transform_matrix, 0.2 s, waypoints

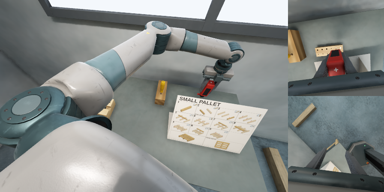R 417 -543 342, 0 0 -100, -91 40 0, 73. L 691 4 190, 0 0 -100, 41 -91 0, 42. Base. Head 37 54. Camera 112 41 732, 47 36 -81, 61 -80 0
right matrix: -0.405 -0.914 0.000 0.417 -0.914 0.405 0.005 -0.543 -0.004 0.002 -1.000 0.342; gripper: 0.073
left matrix: 0.911 0.413 0.001 0.691 0.413 -0.911 0.000 0.004 0.001 0.000 -1.000 0.190; gripper: 0.042
base: 0.000 0.000 0.000
head: 0.650 0.939

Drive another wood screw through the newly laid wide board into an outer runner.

right matrix: -0.405 -0.914 -0.001 0.418 -0.914 0.405 0.003 -0.543 -0.002 0.002 -1.000 0.342
left matrix: 0.911 0.411 -0.001 0.691 0.411 -0.911 0.001 0.005 -0.001 -0.001 -1.000 0.186; gripper: 0.032
